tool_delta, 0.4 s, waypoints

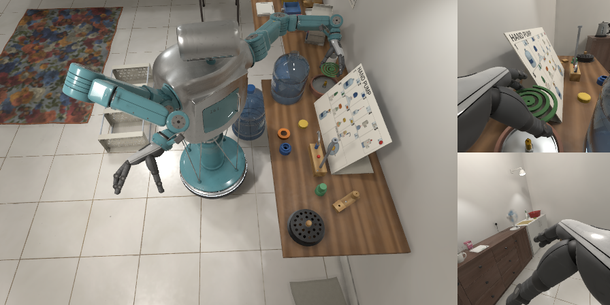R -273 727 313, -3 51 -86, -97 -24 -11, 96, tips 15 -12 123, 21 106 124, 4 106 125. L 467 1002 1079, -45 75 -48, -59 15 79, 93, tips 13 -13 128, 25 -131 110, 1 -113 125. Base. Camera 1153, -2 86 51, 100 3 0

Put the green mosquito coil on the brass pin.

R500501500500500500500t500500500 L449520540494500505485t500494500i500500500m501506502 B500499500
